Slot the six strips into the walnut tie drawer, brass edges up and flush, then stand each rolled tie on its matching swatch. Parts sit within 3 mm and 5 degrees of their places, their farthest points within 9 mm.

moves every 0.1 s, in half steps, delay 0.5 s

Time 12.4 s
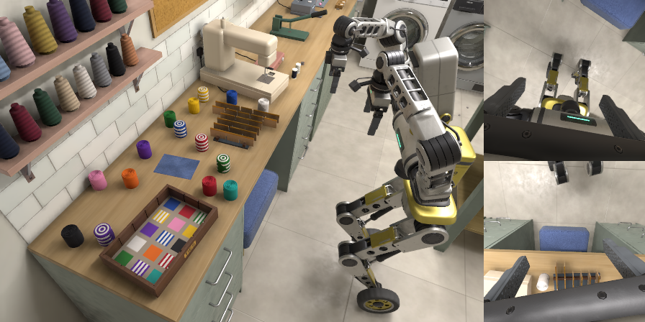C545 R588672530500600499486499401110e646639567 L606670469500600500514500599110e624638403

hold
R500496500 L500496500
R500488500e500488500 L500488500e500488500
R500476500e500474500 L500476500e500474500
R500464500e500464500 L500466500e500464500
R500456500e499460498 L500456500e501460502
R500450500e499458496 L500448500e501458504
R500454500e499460498 L500454500e501458502
R500460500e500460500 L500460500e500460500
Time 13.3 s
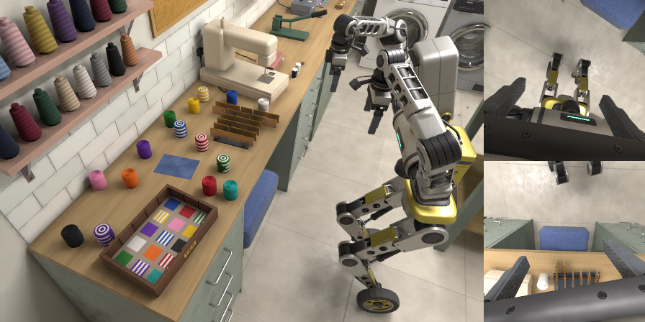C545 R588668530500600499486499401110e646636567 L606666469500600500514500599110e624636403

R500462500e500460500 L500462500e499460498
R500460500e500460500 L500460500e500460500
R500462500e500460500 L500462500e500460500
R500462500e500460500 L500462500e500460500
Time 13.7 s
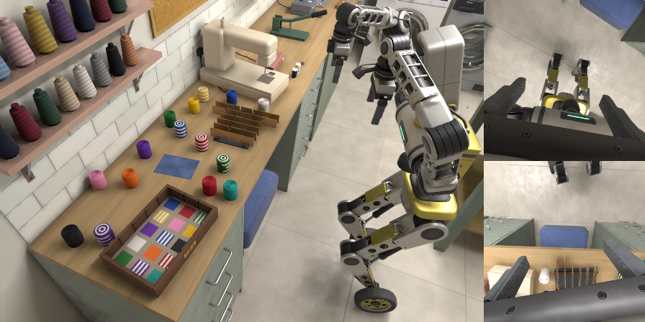C545 R588658530500600499486499401110e646627566 L606655469500600500514500599110e624627404

R500460500e500460500 L500460500e500460500
R500458500e500460500 L500460500e500460500
R500460500e500460500 L500460500e500460500
R500460500e500460500 L500460500e498460501
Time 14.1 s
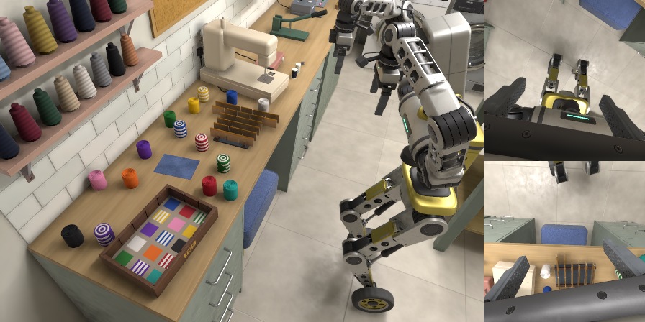C545 R588649530500600499486499401110e646618566 L606647469500600500514500599110e624618403

R500462500e500460500 L500460500e498460501
R500462500e500460500 L500462500e500460500
R500462500e500460500 L500462500e500460500
R500466500e501460502 L500466500e499460498
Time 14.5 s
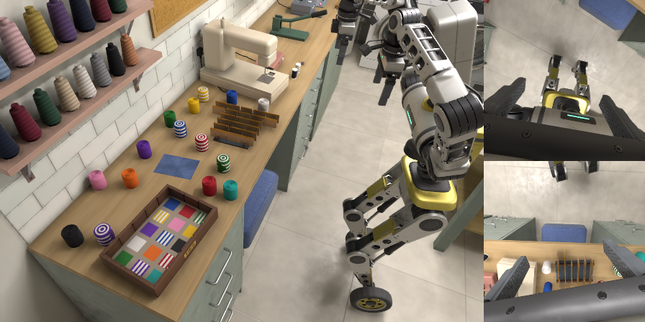C545 R588641530500600499486499401110e646609566 L606639469500600500514500599110e624609403

R500476500e502464506 L500476500e499464496
R500488500e499480504 L500488500
hold
L500500500
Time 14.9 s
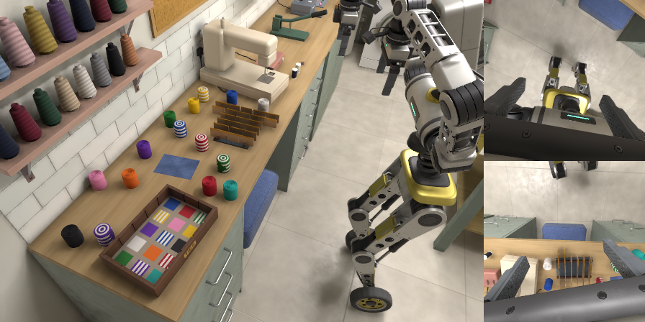C545 R588632530500600499486499401110e646600566 L606629469500600500514500599110e624600403

hold
hold
R502512495500494500460e493508511
R503530490500488500460e486516522
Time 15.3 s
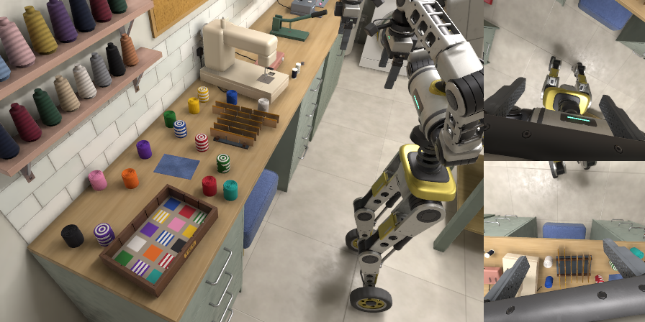C545 R588630530500600499486499401110e646596567 L606627469500600500514500599110e624596403

R504550486500482500460
R505564479500474500460
R508578474500468500464
R507588472500464500500e469534526
R509592471500464500500e466534523
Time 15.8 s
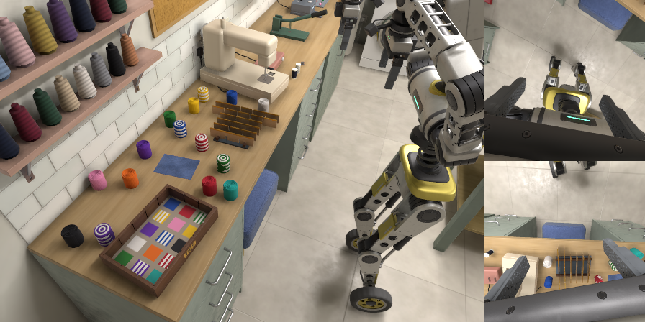C545 R588633529500600499490499400071e645598570 L606627469500600500514500599110e624596403

R509592471500464500500e470528512
R508592470500464500500e470522504
R508592470500462500500e466522499
R509592471500462500500e465524495
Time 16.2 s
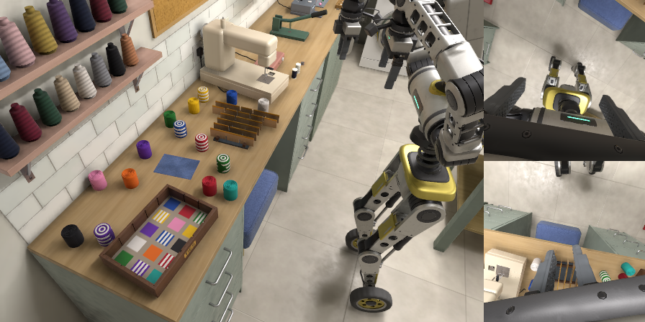C545 R590647525500600500509500400025e640603575 L606627469500600500514500599110e624596403

R509592471500464500500e461526490
R506592470500464500500e457526485
R508592470500464500500e455528482
R509592471500464500500e454532478
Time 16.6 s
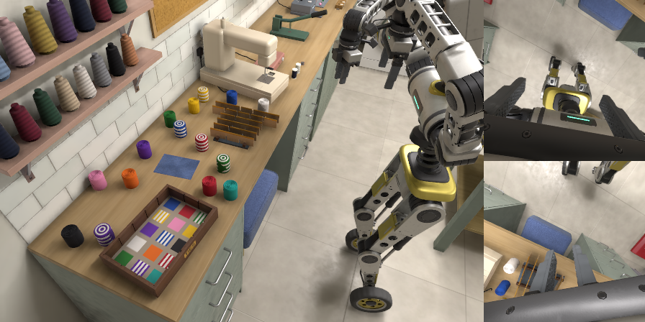C545 R592670517500600500540500408025e633608576 L606627469500600500514500599110e624596403

R507588472500464500500e455532474
R508580474497468499500e459530474
R507568478498474501500
R505550485500480500500
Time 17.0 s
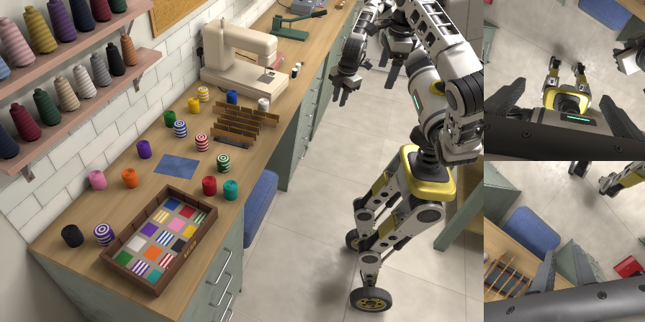C545 R593690511500600500564500423025e624614573 L606627469500600500514500599110e624596403

R503532490500486500500
R500514494
hold
hold
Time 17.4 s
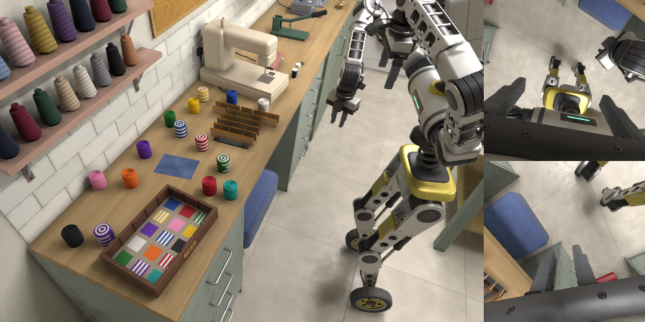C545 R595708505500600500580500440025e615621567 L606627469500600500514500599110e624596403

hold
hold
B500500502
R500500500 B500500509
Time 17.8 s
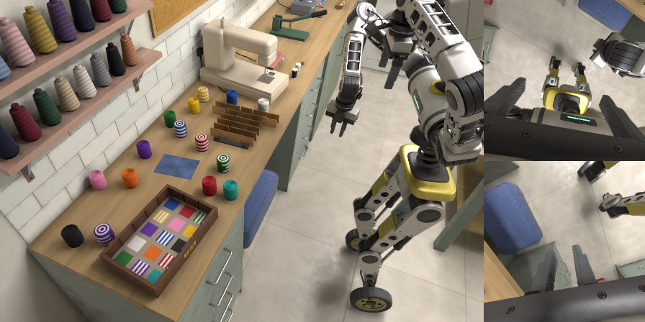C545 R596712504500600500584500446025e612623565 L606627469500600500514500599110e624596403

B500500518
B500500528
B500500537
B500500546
R499500498 B500500554
B500500561
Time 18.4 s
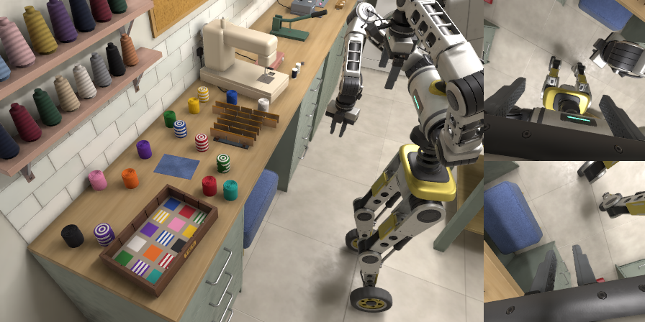C545 R595712502500600500585500448025e610623563 L607627467500600500512500599110e626596401

L501500497 B500500566
R500500500500498500500 B500500571
B500500575
B500500578
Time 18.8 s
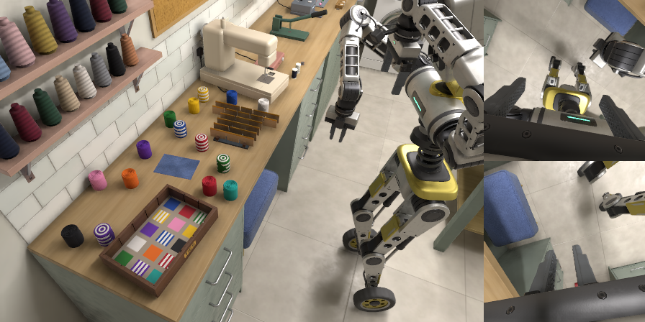C545 R593712490500600500591500460025e599623554 L609627458500600500498500600110e637596395

B500500580
B500500581
R502500499 B500500580
B500500577
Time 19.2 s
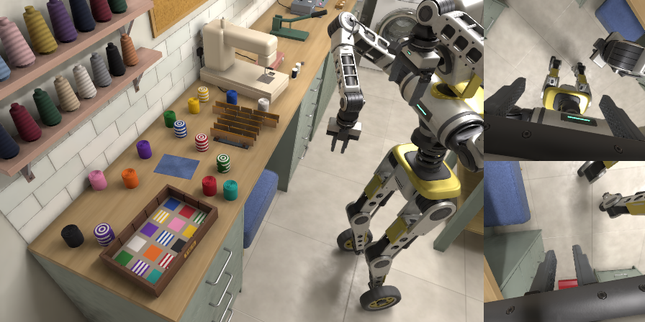C545 R592712472500600500598500481025e585623536 L615627444500600500477500597110e656596389

B500500574
B500500570
B500500564
B500500558
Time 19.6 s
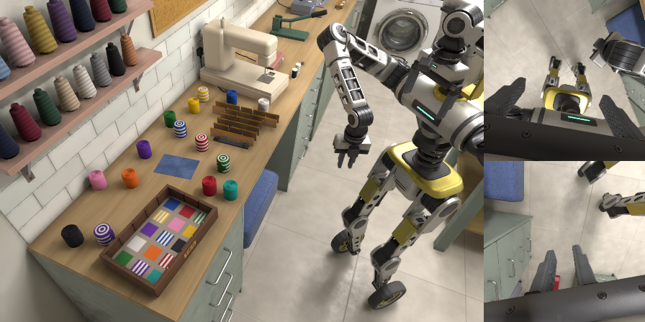C545 R597712452500600500600500505025e574623512 L626627430500600500454500589110e678596387

B500500551
R498500501 B500500543
L498500501 B500500534
B500500525
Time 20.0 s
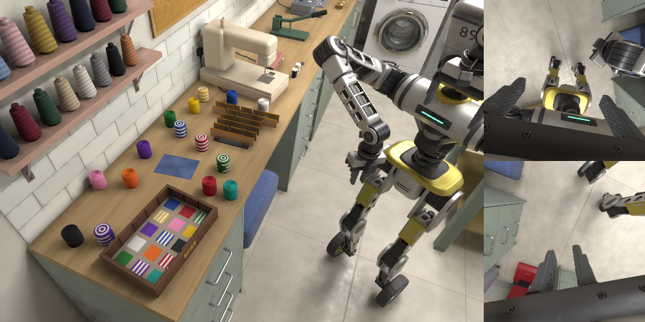C545 R603712438500600500597500525025e570623489 L636627422500600500438500578110e698596390

B500500516
R499500503500502500500
B504500499
B512500494
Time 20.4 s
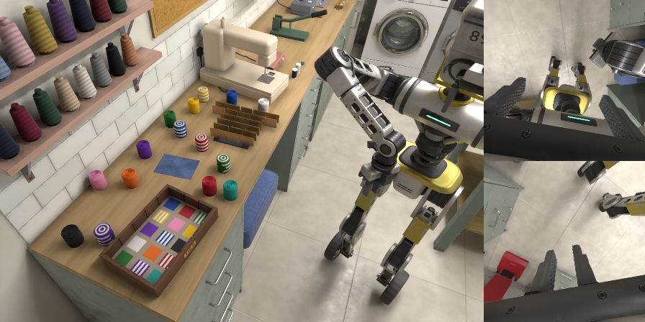C545 R611712427500600500592500540025e569623475 L646627416500600500426500567110e710596394

B522500491
B530500487
B538499484
B545499481
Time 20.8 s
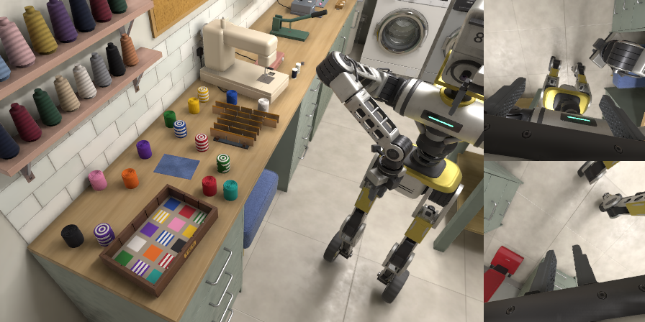C545 R612712425500600500591500541025e569623472 L647627415500600500424500565110e712596394

B551499479
B556499477
L497500499 B561499475
B565498472
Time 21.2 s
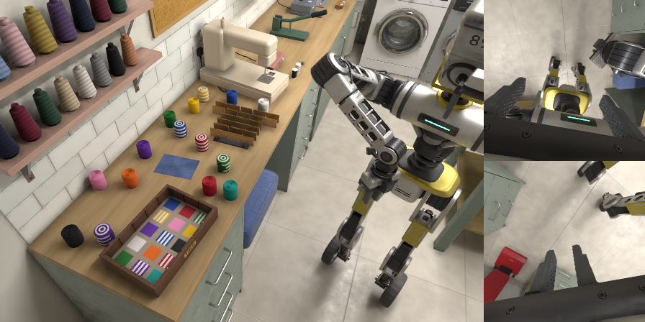C545 R602712418500600500593500538025e560623467 L637627407500600500427500568110e701596384

B568498471
R498500501 B569498471
B569498471
B569498471
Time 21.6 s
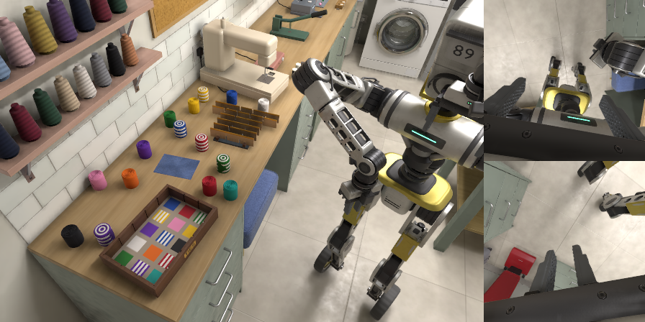C545 R584712408500600500595500532025e543623457 L618627394500600500431500572110e677596364

B567498472
B564499473
B559499475
B554499477
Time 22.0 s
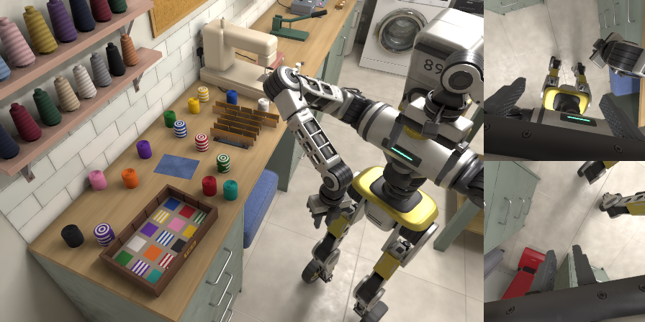C545 R557712394500600500597500524025e521623447 L590627378500600500438500578110e646596343

B549499480
B542499482
R502500499 B534499485
B526500489
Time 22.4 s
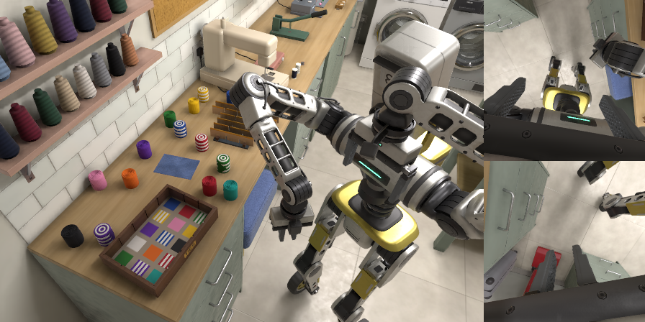C545 R528712382500600500599500514025e499623439 L559627363500600500445500584110e615596325

B518500493
B510500496
hold
hold
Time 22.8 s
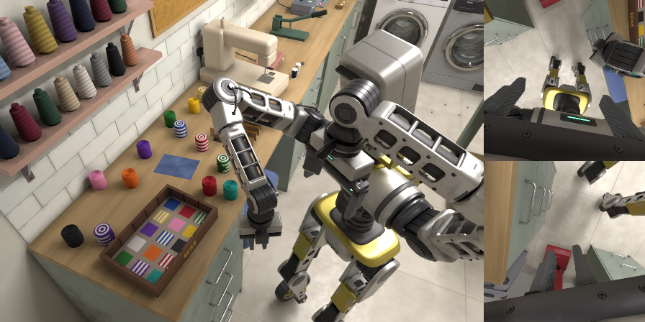C545 R511713377500600500600500509025e485623435 L541627356500600500450500586110e594596315

hold
hold
hold
hold
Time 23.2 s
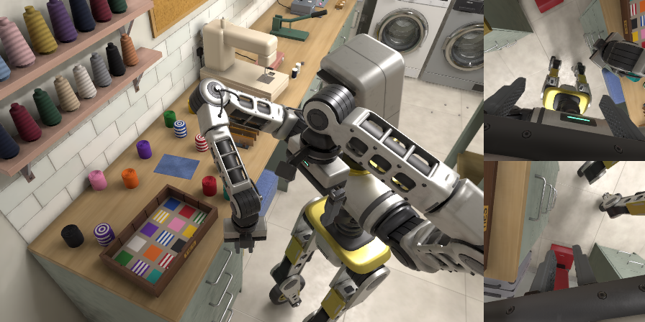C545 R505713375500600500600500507025e481623434 L534627354500600500451500587110e588596312

hold
Re491514505
Re479538512
Re471558514
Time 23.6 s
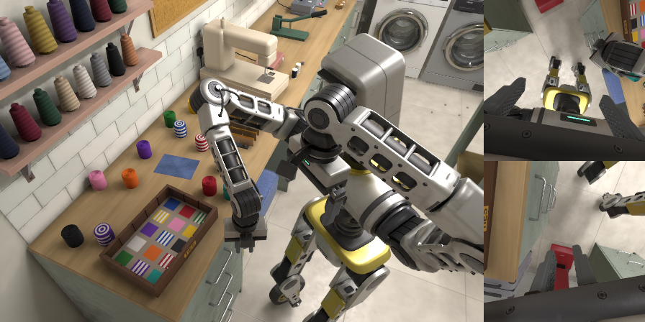C545 R505712375500600500600500508025e481623434 L534627354500600500451500587110e588596312

Re471566514
Re474568511
Re478568510
Re484566508
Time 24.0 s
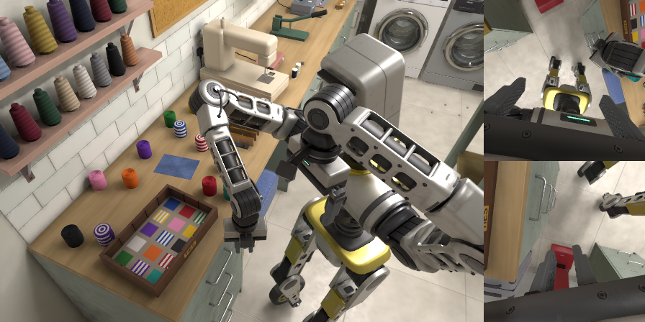C545 R505712375500600500600500508025e479627435 L535627354500600500451500587110e588596312

Re487566507
Re491566503
hold
hold
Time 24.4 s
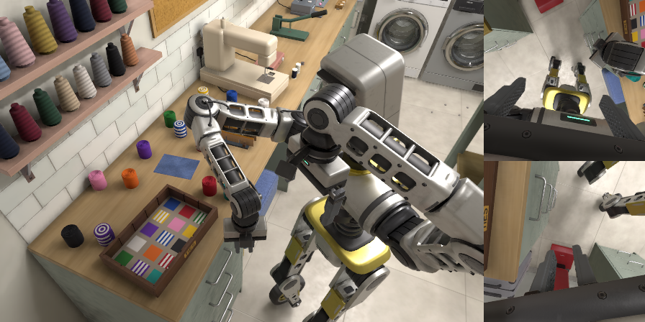C545 R505712375500600500600500507025e473642438 L535627354500600500451500587110e588595312

hold
R500500500
R494500506500506500500
R486500514500512500500
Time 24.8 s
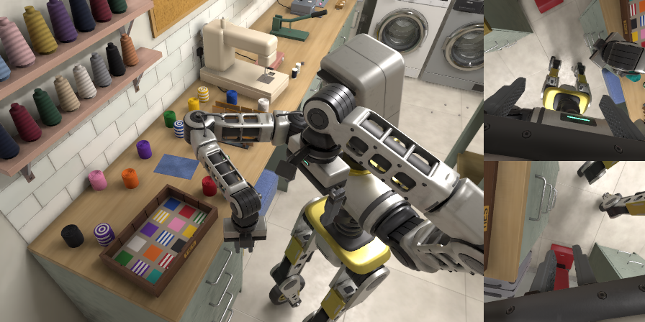C545 R505712375500600500600500507025e471654439 L534627354500600500451500587110e588595312

R476500523500520500500
R466500531500526500500
R460500537500532500500
R458500542500536500500
R456500543500538500500
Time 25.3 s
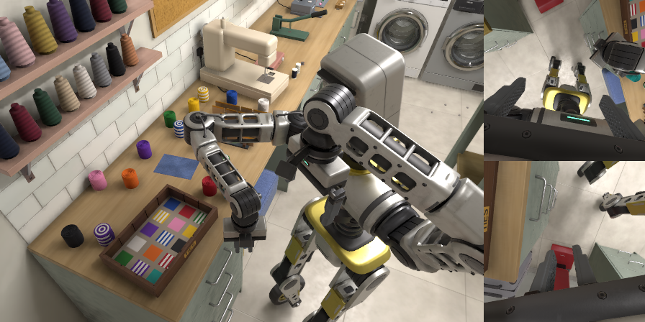C545 R503712377500600500600500503025e471654441 L535627354500600500451500587110e588595312

R454500544500538500500
R454500544500536500500
R454500544500536500500
R456500543501536502500
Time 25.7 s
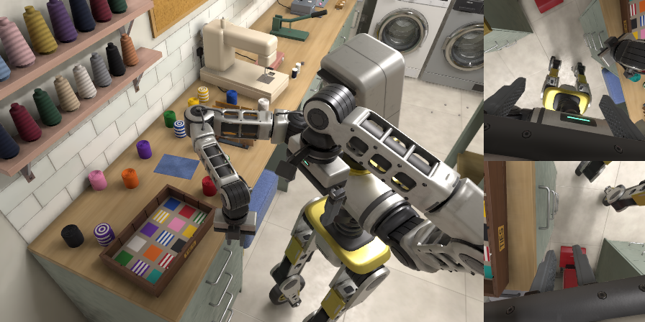C545 R496712383500600500599500483025e471654453 L534627354500600500451500587110e588596312

R456500543503538501500
R454500544502538499500
R454500544500536500500
R456500543500536500500
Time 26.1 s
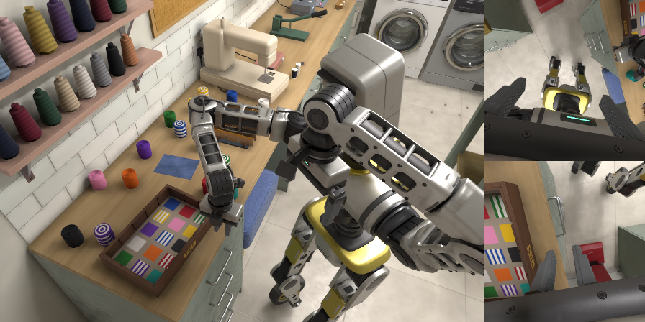C545 R485712394501600499588499453025e473655466 L534627354500600500451500587110e588596312

R456500543500538500500
R456500543500538500500
R454500544500536500500
R454500544501536502500
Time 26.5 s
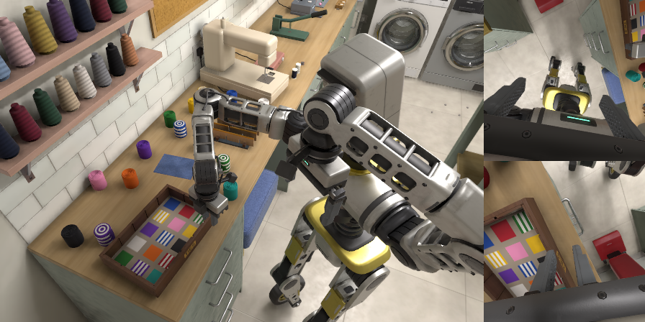C545 R475712404500600500572500430025e476656476 L534627354500600500451500587110e588596312

R456500543501538502500
R456498543500538500500
R454498544500536500500
R453500542500536500500
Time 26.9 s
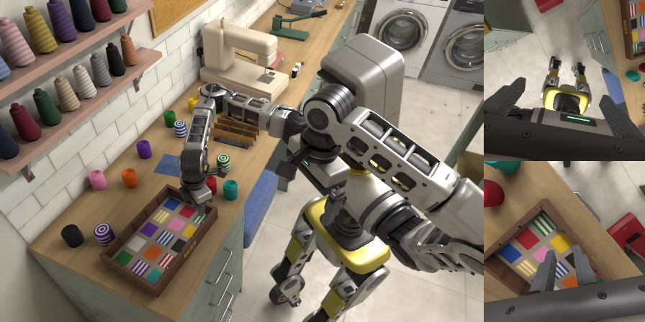C545 R467712412501600500552499415025e480657484 L534627354500600500451500587110e588596312

R455500541500538500500
R456500543500538500500
R456500543501536502500e510492511
R454500544501536502500
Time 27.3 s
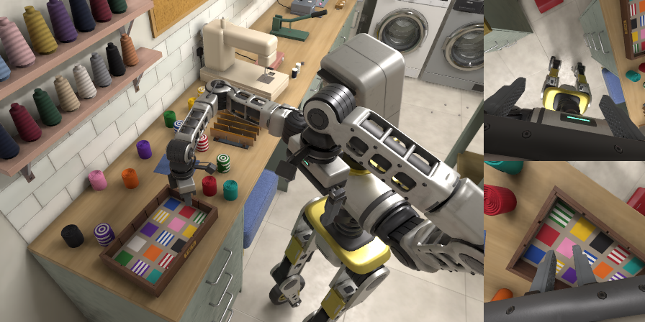C545 R457712422500600500526500403025e484657490 L535627354500600500451500587110e588595312

R454498544500536500500
R456500543502538499500
R456500543502538499500
R456500543501536502500
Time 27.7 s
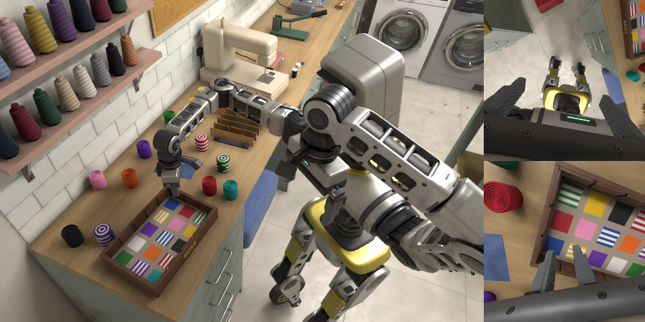C545 R447712432501600500498500400025e486657492 L534627354500600500451500587110e588596312

R458500542501536502500
R465500544500538500500
R473500543500538500500
R482502545501536502500
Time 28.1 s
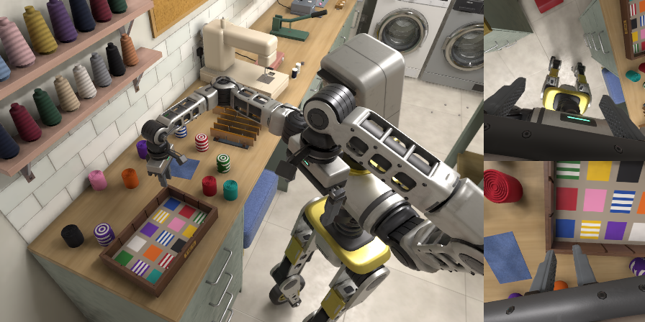C545 R436712442501600500466500406025e486657493 L534627354500600500451500587110e588596312

R488502544501536502500
R497502546500538500500
R506502547500536500500
R517502547500536500500
